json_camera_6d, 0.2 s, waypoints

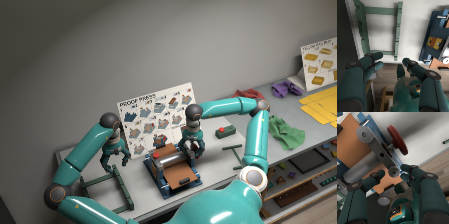R 105 183 1390, 1 77 63, 99 7 -9, 33, tips 0 -26 145, 12 25 147, -12 25 146. L -212 221 1252, 0 79 62, 90 -28 35, 42, tips 0 30 145, 12 -29 147, -12 -29 147. Base. Camera 1177, 0 -78 -63
{"right": {"position": [0.105, 0.183, 1.390], "rotation": [0.110, -0.631, 0.768, 0.994, 0.065, -0.088], "gripper": 0.033, "thumb": [0.000, -0.026, 0.145], "index": [0.012, 0.025, 0.147], "middle": [-0.012, 0.025, 0.146]}, "left": {"position": [-0.212, 0.221, 1.252], "rotation": [-0.444, -0.553, 0.705, 0.896, -0.276, 0.347], "gripper": 0.042, "thumb": [0.000, 0.030, 0.145], "index": [0.012, -0.029, 0.147], "middle": [-0.012, -0.029, 0.147]}, "base": [0.000, 0.000, 0.000]}

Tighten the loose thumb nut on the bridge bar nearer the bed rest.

{"right": {"position": [0.105, 0.184, 1.390], "rotation": [-0.387, -0.585, 0.713, 0.922, -0.245, 0.299], "gripper": 0.033, "thumb": [0.000, -0.026, 0.145], "index": [0.012, 0.025, 0.147], "middle": [-0.012, 0.024, 0.146]}, "left": {"position": [-0.212, 0.221, 1.252], "rotation": [-0.444, -0.554, 0.705, 0.896, -0.276, 0.347], "gripper": 0.042, "thumb": [0.000, 0.030, 0.145], "index": [0.012, -0.029, 0.147], "middle": [-0.012, -0.029, 0.147]}, "base": [0.000, 0.000, 0.000]}
